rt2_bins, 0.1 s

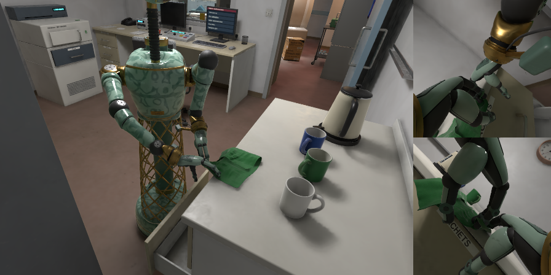R 486 189 861, 22 53 -82, 33 75 58, 81, tips 13 -11 103, 18 89 104, 4 90 105. L 424 180 881, 42 12 -90, -90 -11 -43, 30, tips 13 -18 105, 18 -61 105, 3 -61 105. Camera 1094 83 1440, -82 13 -56, 12 99 6

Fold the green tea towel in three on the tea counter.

0 128 128 128 128 128 128 24 128 128 128 128 128 128 128 128 128 125 125 128 130 125 133 160 128 128 128 128 128 128 128 128 128
